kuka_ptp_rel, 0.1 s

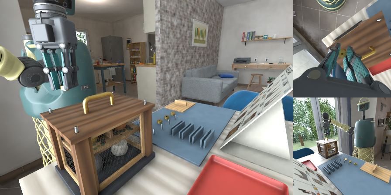R joints 152 58 42 117 -61 -87 -73, 595 -340 267, 1 -1 -100, 88 47 0, 21. Torso joints 490. Base. Camera 970 -546 328, -49 82 -29, 86 50 -3

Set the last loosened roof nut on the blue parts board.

PTP_REL {A1 -1.22, A2 -2.79, A3 0.71, A4 -0.56, A5 1.09, A6 1.82, A7 3.50}
GRIP(12.1)
